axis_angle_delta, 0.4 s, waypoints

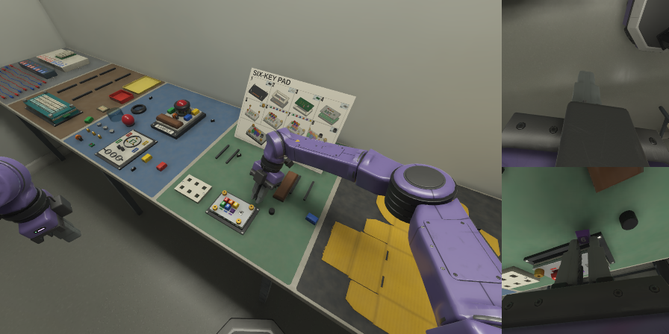R 522 -12 39, -30 29 -91, -69 -72 0, 14. L 332 440 151, 0 0 -100, -77 -64 0, 0. Base. Camera 129 2 638, 66 1 -75, 2 -100 0

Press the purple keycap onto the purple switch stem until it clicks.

right position: -3.7 6.1 4.3; rotation: 0.01 -0.02 1.00 10.3; gripper: 1.0
left position: 0.0 0.0 0.0
base: 0.0 0.0 0.0
